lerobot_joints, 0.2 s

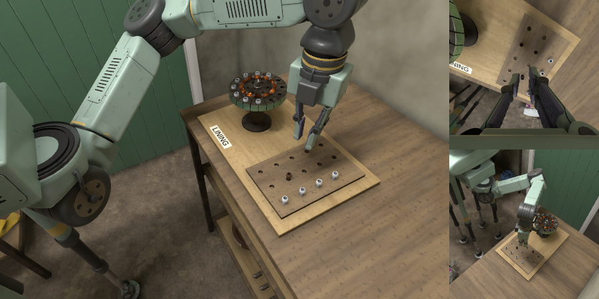R joints -38 116 71 97 61 104 -91, 661 -135 130, -1 0 -100, 41 -91 -1, 18. Torso joints 451. Base. Camera 354 -401 501, 30 62 -73, 87 -49 -6
{"j1.pos": -38.1, "j2.pos": 115.6, "j3.pos": 71.3, "j4.pos": 97.2, "j5.pos": 61.2, "j6.pos": 103.8, "j7.pos": -91.2, "grip.pos": 15, "t1.pos": 451.4, "forward.pos": 0.0, "left.pos": 0.0, "turn_left.pos": 0.0}

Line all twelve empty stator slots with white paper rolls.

{"j1.pos": -32.9, "j2.pos": 114.5, "j3.pos": 75.4, "j4.pos": 97.0, "j5.pos": 63.4, "j6.pos": 100.0, "j7.pos": -94.0, "grip.pos": 15, "t1.pos": 451.3, "forward.pos": -0.2, "left.pos": -0.1, "turn_left.pos": 0.0}
